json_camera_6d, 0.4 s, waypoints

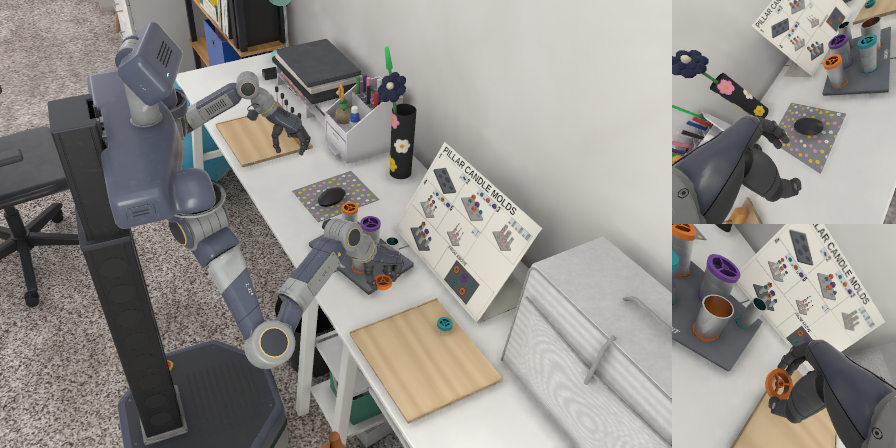R 118 141 1698, 10 82 57, 80 -40 45, 40, tips 15 19 124, 24 75 125, 6 74 125, -10 43 56, -22 42 51. L -140 -228 2064, 1 77 64, -100 -4 7, 55, tips 15 -12 125, 24 -82 125, 6 -81 125, -10 -40 66, -22 -39 59. Base. Camera 1323, -1 -76 -65
{"right": {"position": [0.118, 0.141, 1.698], "rotation": [-0.595, -0.408, 0.692, 0.798, -0.404, 0.447], "gripper": 0.040, "thumb": [0.015, 0.019, 0.124], "index": [0.024, 0.075, 0.125], "middle": [0.006, 0.074, 0.125], "ring": [-0.010, 0.043, 0.056], "little": [-0.022, 0.042, 0.051]}, "left": {"position": [-0.140, -0.228, 2.064], "rotation": [-0.077, 0.643, -0.762, -0.997, -0.040, 0.066], "gripper": 0.055, "thumb": [0.015, -0.012, 0.125], "index": [0.024, -0.082, 0.125], "middle": [0.006, -0.081, 0.125], "ring": [-0.010, -0.040, 0.066], "little": [-0.022, -0.039, 0.059]}, "base": [0.000, 0.000, 0.000]}

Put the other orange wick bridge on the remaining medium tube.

{"right": {"position": [0.083, 0.053, 1.764], "rotation": [-0.676, -0.314, 0.667, 0.723, -0.458, 0.517], "gripper": 0.026, "thumb": [0.017, 0.037, 0.120], "index": [0.023, 0.065, 0.123], "middle": [0.006, 0.064, 0.122], "ring": [-0.010, 0.043, 0.056], "little": [-0.021, 0.042, 0.051]}, "left": {"position": [-0.140, -0.228, 2.064], "rotation": [-0.077, 0.642, -0.763, -0.997, -0.040, 0.066], "gripper": 0.055, "thumb": [0.015, -0.012, 0.125], "index": [0.024, -0.082, 0.125], "middle": [0.006, -0.081, 0.125], "ring": [-0.010, -0.040, 0.066], "little": [-0.021, -0.039, 0.060]}, "base": [0.000, 0.000, 0.000]}
